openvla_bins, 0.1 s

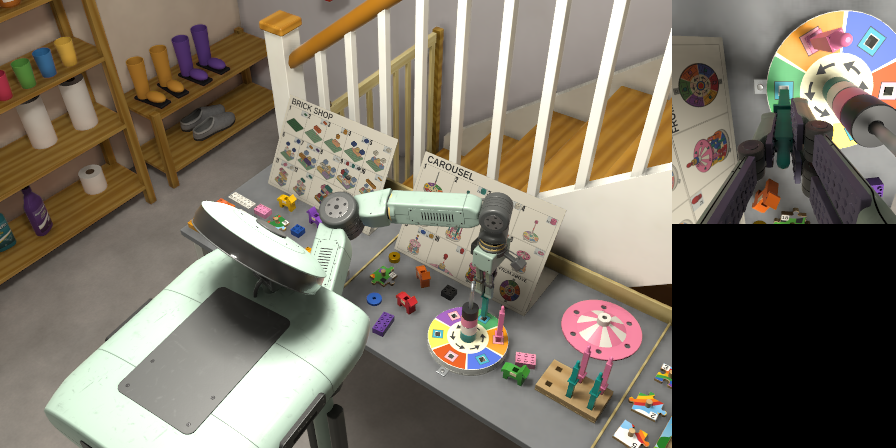R 371 155 1732, 6 74 67, -64 55 -53, 11. Base. Camera 1448, -6 -74 -67

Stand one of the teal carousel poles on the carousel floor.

128 131 131 128 128 128 0 128 128 128
